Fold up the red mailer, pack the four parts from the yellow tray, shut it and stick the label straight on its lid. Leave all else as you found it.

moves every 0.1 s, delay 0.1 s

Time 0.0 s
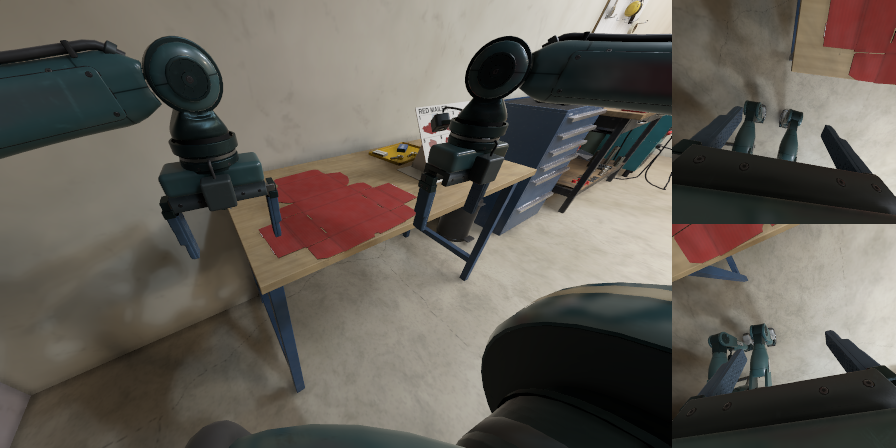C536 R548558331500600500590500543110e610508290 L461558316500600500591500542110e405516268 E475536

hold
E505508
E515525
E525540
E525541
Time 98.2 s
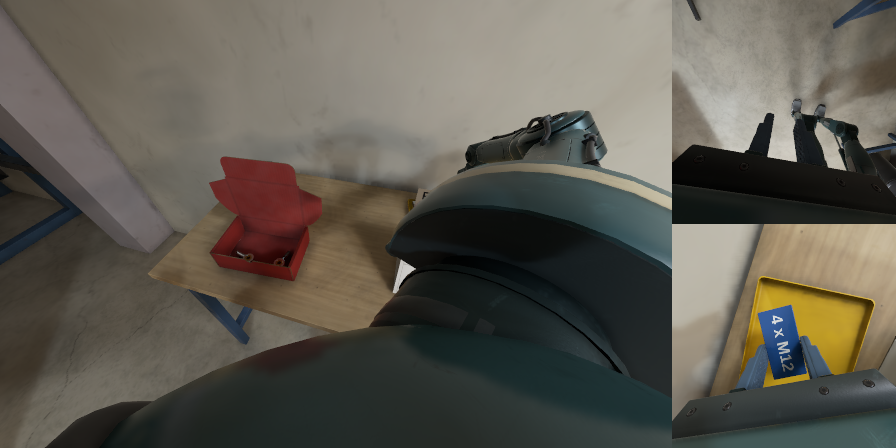C546 R616630401529595510532500405045e587542332 L388610220500600500570500572029e393539146 E454546

R454459504500491500500
R443472503500489500500
R437480498500487500500
R437480490499487500500
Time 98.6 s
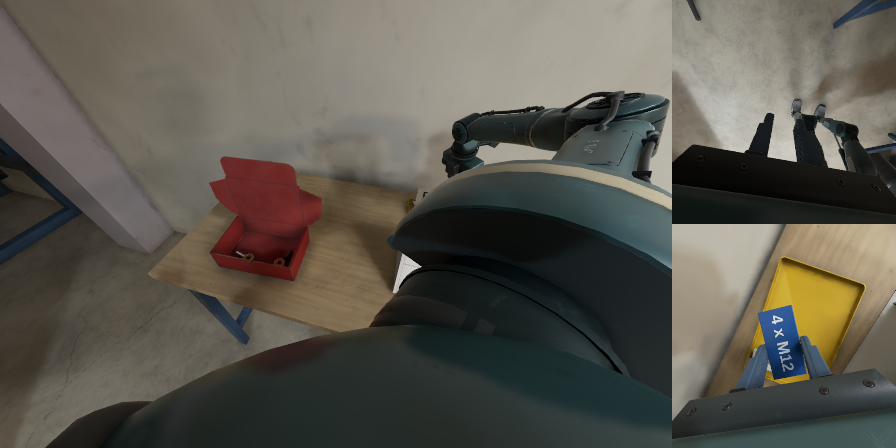C546 R596614402527595514545501411045e594534325 L388610220500600500570500572029e393539146 E454546

R439479482499488500500e506498493
R440478477500489500500
R441479474500490500500
R442480471499490500500
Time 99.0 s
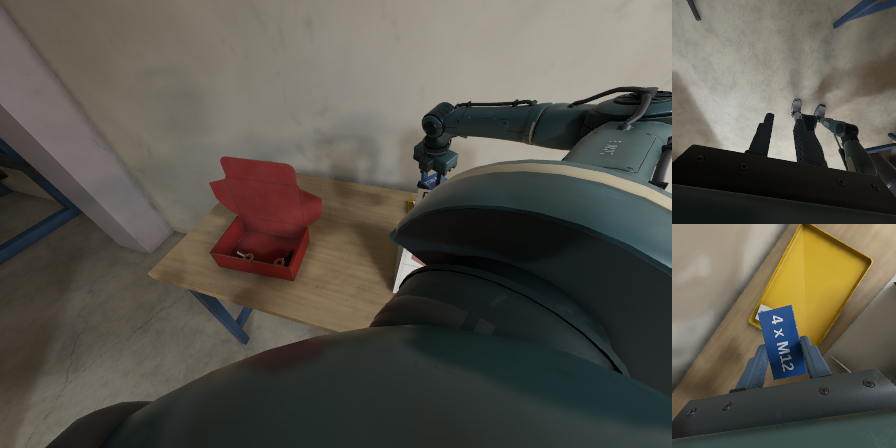C546 R570605394525595519560500420045e596533323 L388610220500600500570500572029e393539146 E454546

R442482469499490501500
R442483467499490501500
R442485466499490500500
R442487467499490500500
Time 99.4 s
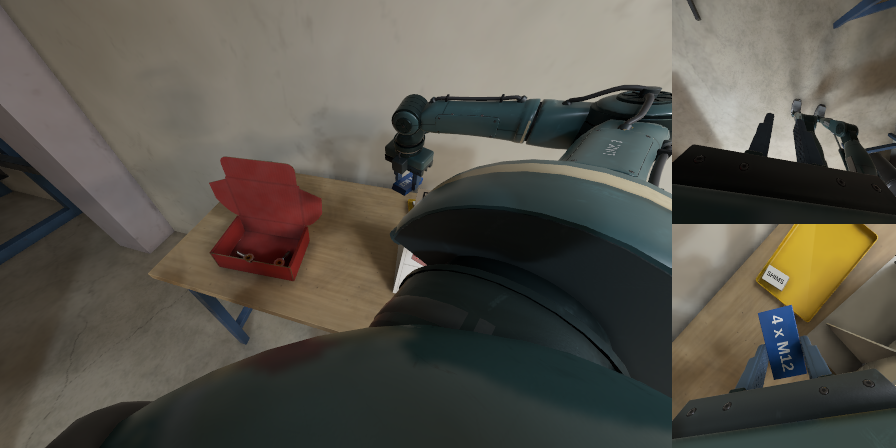C546 R547597381522595522571500430045e595533324 L388610220500600500570500572029e393539146 E454546

R440489468499489501500
R439491468499489501500
R439495470499490500500
R437499472500490500500e454519533
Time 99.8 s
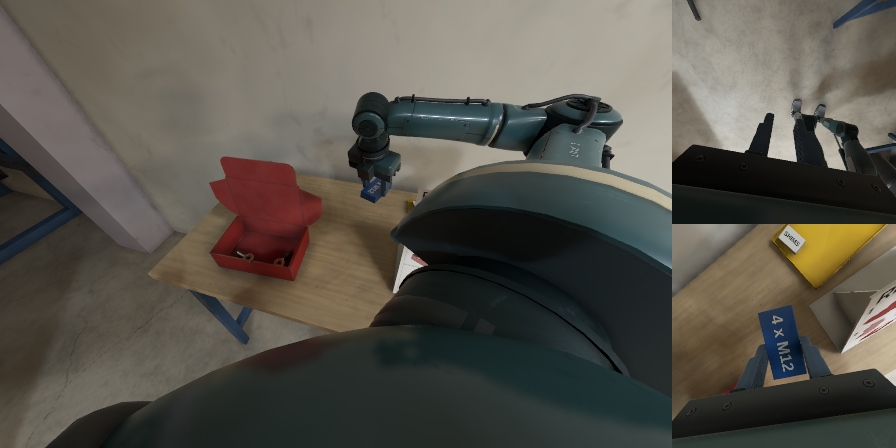C546 R522592367518595525581500442045e587538332 L388610220500600500570500572029e393539146 E454546

R436504477500490500500
R435507480500489500500
R435514485499490500500
R436519491499490501500
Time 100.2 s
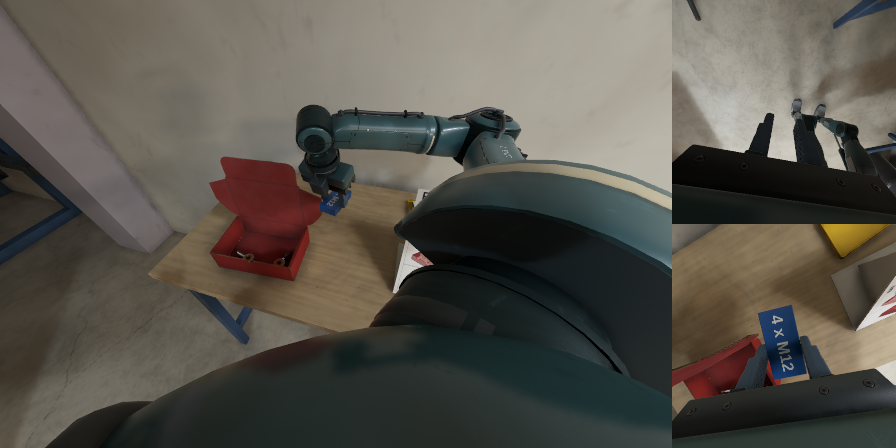C546 R495594357514595528589500455045e565547345 L388610220500600500570500572029e393539146 E454546

R438524498500490501500
R440528504500490500500
R442533510500491500500e449514500
R445536515500491501500e452514496
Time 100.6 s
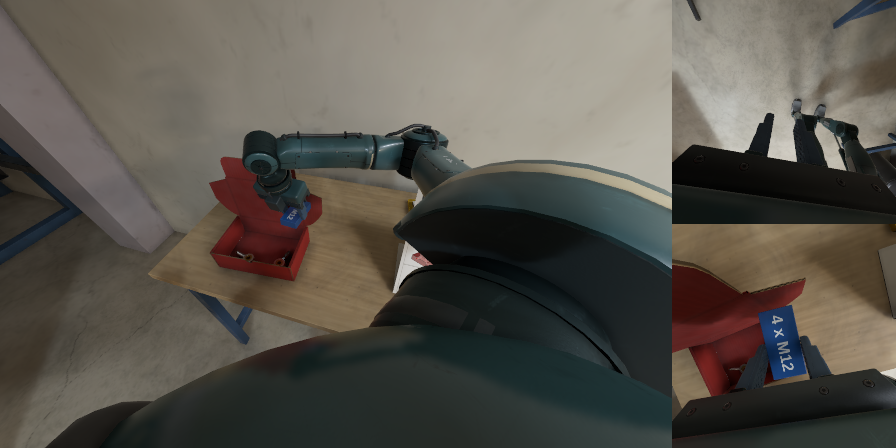C546 R469605357511595529595499468045e540555350 L388610220500600500570500572029e393539146 E454546

R449539517500492501500e455514493
R454544515500493500500e458516489
R470553511501495500500e470521487
R487560506e484524487
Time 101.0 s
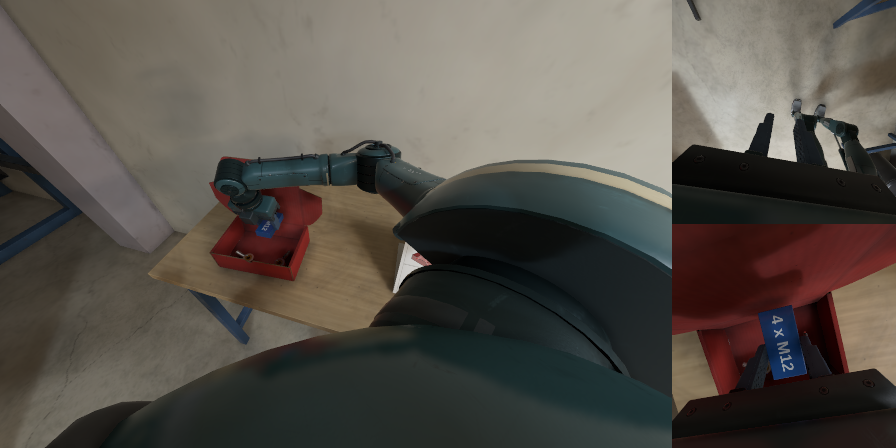C546 R447622363507595530598499478045e520562347 L388610220500600500570500572029e393539146 E454546

R499559503e493524488
R502548502e495519490
R502533501
R502519501500500501510
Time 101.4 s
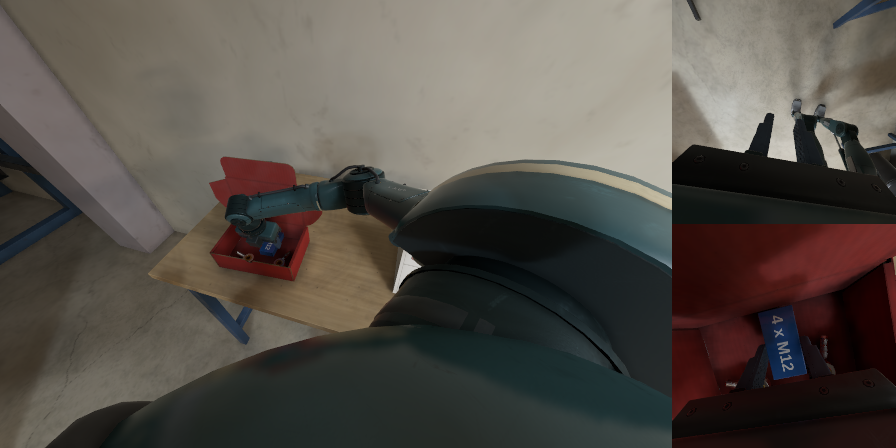C546 R446645363507595530598500479045e514571341 L388610220500600500570500572029e393539146 E454546

R501509501
hold
hold
hold
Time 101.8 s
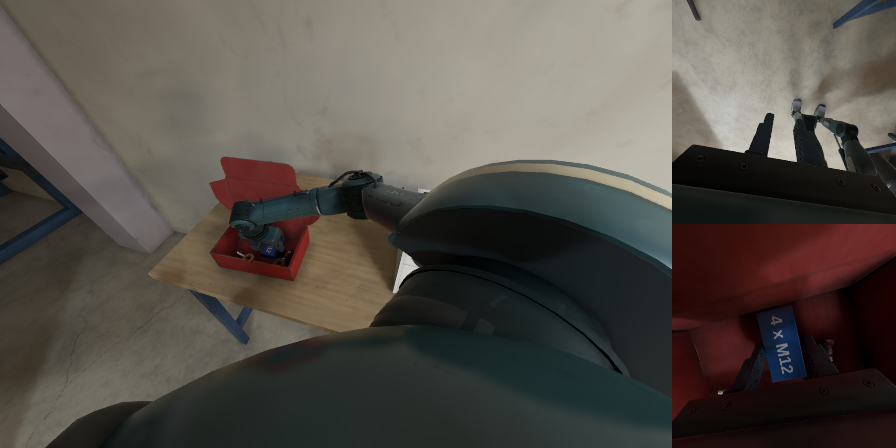C546 R446648364506595530598500479055e514573340 L388610220500600500570500572029e393539146 E454546

hold
R501489500
R500475500
R499454500
R502442500e510476513
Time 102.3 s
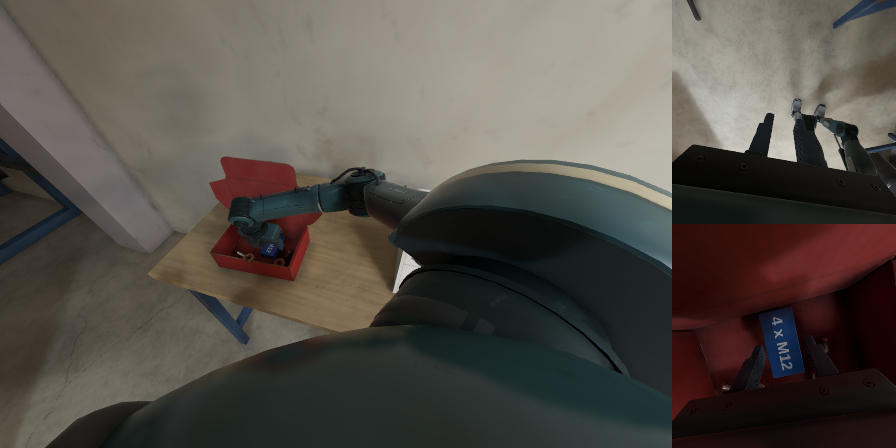C546 R446643364506595530598501479055e515571341 L388610220500600500570500572029e393539146 E454546

R518445497500499500500e523476515
R536457494e539478515
R553474492500499499500
R563486491500498499500
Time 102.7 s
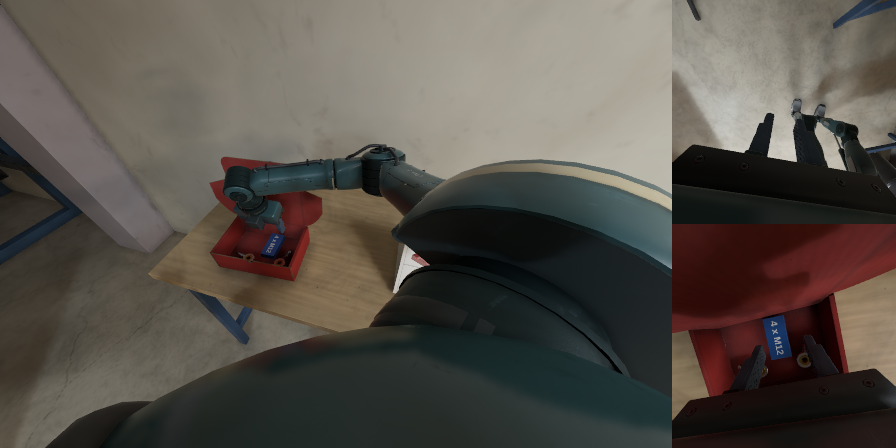C546 R453622362505595530598501480055e525562347 L388610220500600500570500572029e393539146 E454546

R568492493500498499500
R568492497500498500503
R568492505500498500500
R568493512500497499504
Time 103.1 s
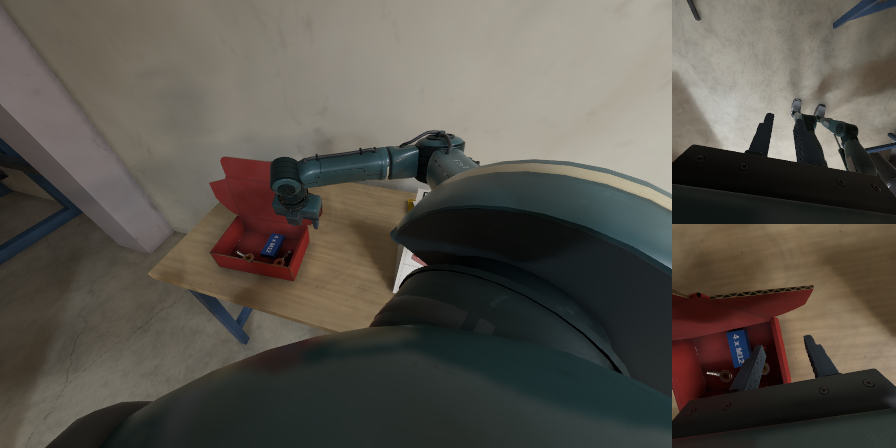C546 R480616360505595531599501483055e553556348 L388610220500600500570500572029e393539146 E454546

R565493521500497499500
R561493529500497499500
R557495537500497499500
R554496543500497500500
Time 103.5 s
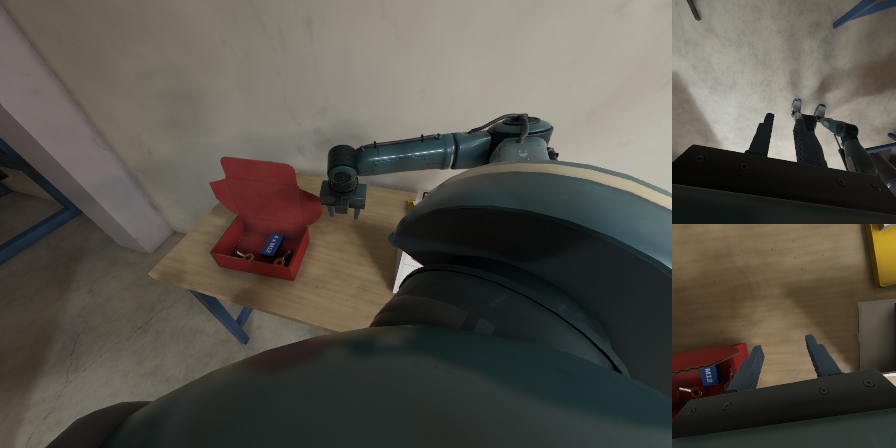C546 R511613370504595531599500488059e582543336 L388610220500600500570500572029e393539146 E454546

R551498547500497500500
R549500547500497500503
R550503545500497500500
R553505542500497500503
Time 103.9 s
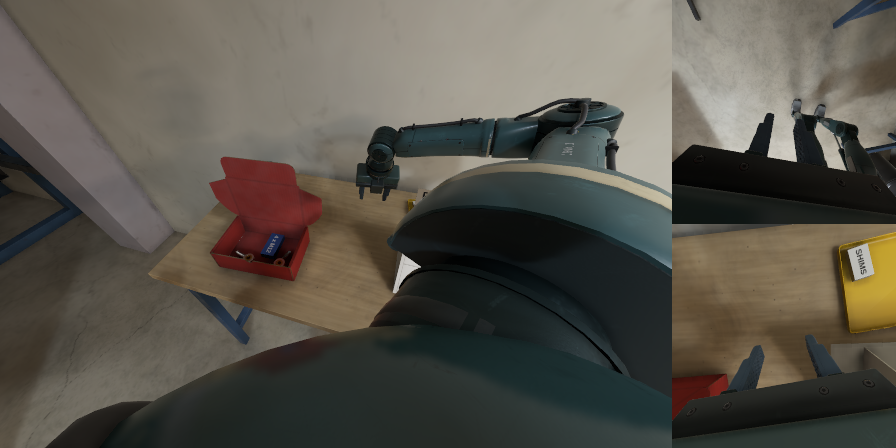C546 R529613387502595531600501492061e588538331 L388610220500600500570500572029e393539146 E454546

R556507537500497499500
R560508531500497499500
R562509522500497500500e508497493
R564512514501497500500e508498492
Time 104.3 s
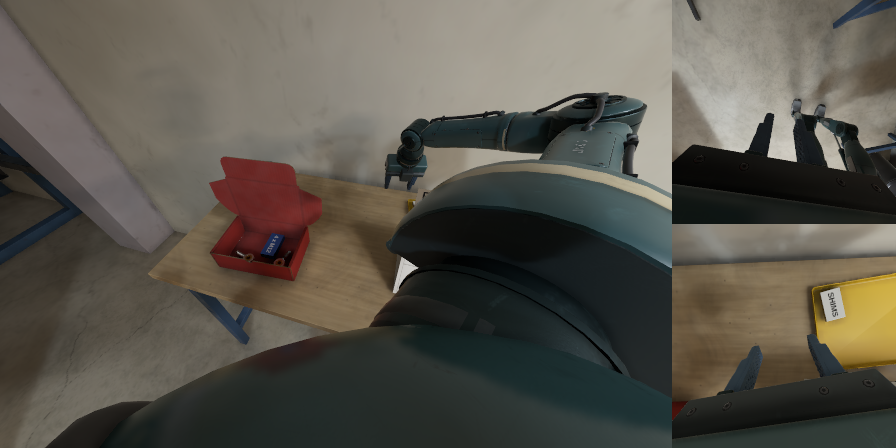C546 R553616403501595530600500496064e591536329 L388610220500600500570500572029e393539146 E454546

R559522509
R551534506500498499500
R531537504
R513533501
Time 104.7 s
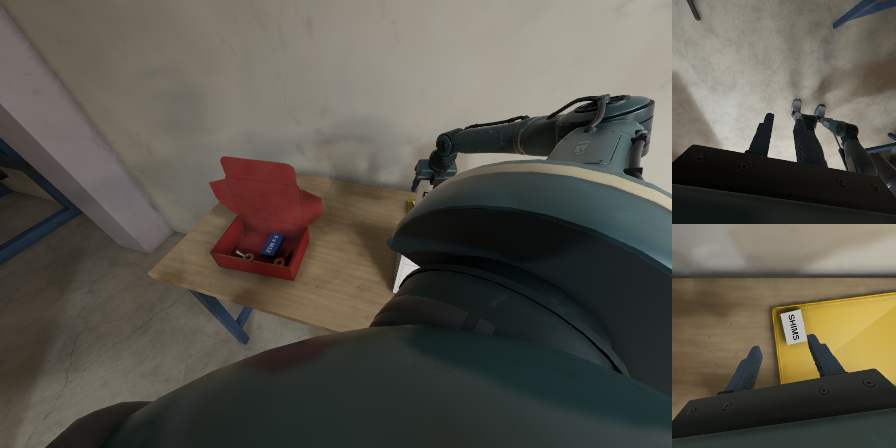C546 R577625409500595531600501499064e592536328 L388610220500600501570500572029e393539146 E454546

R502520500
hold
hold
hold
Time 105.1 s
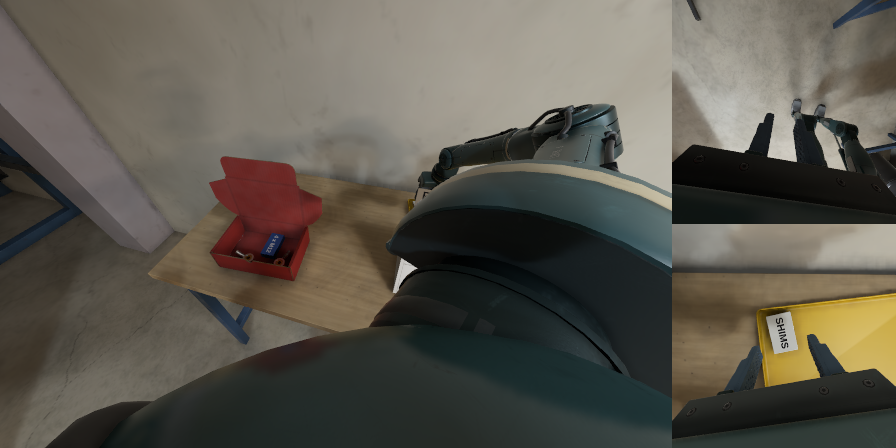C546 R581634409500595531600500499064e589539330 L388610220500600500570500572029e393539146 E454546

hold
R499508499500500500495
R498517498
R498521499500500500495
